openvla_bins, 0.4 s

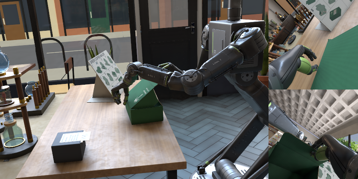R 122 -78 1401, -94 33 -3, -31 -90 -30, 0, tips 14 41 124, 21 53 126, 5 54 125, -10 43 56, -22 42 51. L -67 68 1414, 4 95 31, 85 13 -52, 20, tips 15 -29 124, 24 -64 126, 6 -64 125, -10 -40 66, -21 -39 59. Base. Camera 1329, -7 -95 -29

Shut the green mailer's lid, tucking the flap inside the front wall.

125 148 133 122 113 178 1 128 128 128 128 128 128 128 128 128 128 128 128 128 128 128 128 128 128 128 128 128 54 128 128 128 128 128 128 128 128 128 128 128 128 128 128 128 128 128 128
